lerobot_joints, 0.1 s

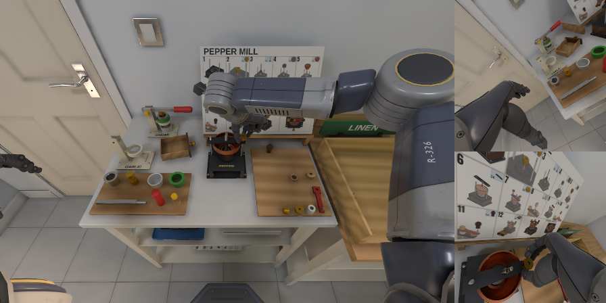R joints 8 105 -104 80 73 -93 112, 551 -48 155, 0 0 -100, 75 -66 0, 23, tips 13 26 124, 23 64 126, 6 64 125, -10 43 56, -22 41 51. L joints -81 -59 137 108 74 -103 -11, 328 479 196, 0 0 -100, -100 0 0, 96, tips 15 12 123, 21 -106 124, 4 -106 125, -13 -107 122, -28 -104 102. Torso joints 560. Base. Head 0 49. Camera 111 2 579, 66 0 -75, 0 -100 0
{"right_j1.pos": 7.7, "right_j2.pos": 105.2, "right_j3.pos": -104.0, "right_j4.pos": 79.7, "right_j5.pos": 73.1, "right_j6.pos": -92.7, "right_j7.pos": 112.1, "right_grip.pos": 24, "right_thumb_x.pos": 13.4, "right_thumb_y.pos": 25.6, "right_thumb_z.pos": 124.5, "right_index_x.pos": 23.2, "right_index_y.pos": 63.5, "right_index_z.pos": 125.6, "right_middle_x.pos": 5.9, "right_middle_y.pos": 63.8, "right_middle_z.pos": 125.1, "right_ring_x.pos": -10.0, "right_ring_y.pos": 43.2, "right_ring_z.pos": 55.7, "right_little_x.pos": -21.7, "right_little_y.pos": 41.5, "right_little_z.pos": 50.9, "left_j1.pos": -80.7, "left_j2.pos": -58.7, "left_j3.pos": 137.0, "left_j4.pos": 108.3, "left_j5.pos": 73.7, "left_j6.pos": -103.2, "left_j7.pos": -11.5, "left_grip.pos": 100, "left_thumb_x.pos": 15.0, "left_thumb_y.pos": 12.1, "left_thumb_z.pos": 123.1, "left_index_x.pos": 21.1, "left_index_y.pos": -105.7, "left_index_z.pos": 124.2, "left_middle_x.pos": 4.0, "left_middle_y.pos": -106.2, "left_middle_z.pos": 125.3, "left_ring_x.pos": -12.5, "left_ring_y.pos": -106.9, "left_ring_z.pos": 121.5, "left_little_x.pos": -28.1, "left_little_y.pos": -104.4, "left_little_z.pos": 102.2, "t1.pos": 560.3, "forward.pos": 0.0, "left.pos": 0.0, "turn_left.pos": 0.0, "pan.pos": 0.1, "tilt.pos": 48.7}

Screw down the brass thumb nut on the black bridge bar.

{"right_j1.pos": 17.3, "right_j2.pos": 105.9, "right_j3.pos": -101.8, "right_j4.pos": 89.6, "right_j5.pos": 68.9, "right_j6.pos": -77.9, "right_j7.pos": 93.7, "right_grip.pos": 29, "right_thumb_x.pos": 13.6, "right_thumb_y.pos": 24.3, "right_thumb_z.pos": 124.5, "right_index_x.pos": 23.4, "right_index_y.pos": 66.6, "right_index_z.pos": 125.6, "right_middle_x.pos": 5.9, "right_middle_y.pos": 66.7, "right_middle_z.pos": 125.2, "right_ring_x.pos": -10.2, "right_ring_y.pos": 43.5, "right_ring_z.pos": 55.5, "right_little_x.pos": -21.3, "right_little_y.pos": 41.5, "right_little_z.pos": 50.9, "left_j1.pos": -80.7, "left_j2.pos": -58.5, "left_j3.pos": 136.9, "left_j4.pos": 108.3, "left_j5.pos": 73.5, "left_j6.pos": -103.1, "left_j7.pos": -11.6, "left_grip.pos": 100, "left_thumb_x.pos": 15.0, "left_thumb_y.pos": 12.1, "left_thumb_z.pos": 123.1, "left_index_x.pos": 21.1, "left_index_y.pos": -105.7, "left_index_z.pos": 124.2, "left_middle_x.pos": 4.0, "left_middle_y.pos": -106.2, "left_middle_z.pos": 125.3, "left_ring_x.pos": -12.5, "left_ring_y.pos": -106.9, "left_ring_z.pos": 121.5, "left_little_x.pos": -28.1, "left_little_y.pos": -104.4, "left_little_z.pos": 102.2, "t1.pos": 561.4, "forward.pos": -0.1, "left.pos": 0.0, "turn_left.pos": 0.0, "pan.pos": 0.3, "tilt.pos": 48.7}
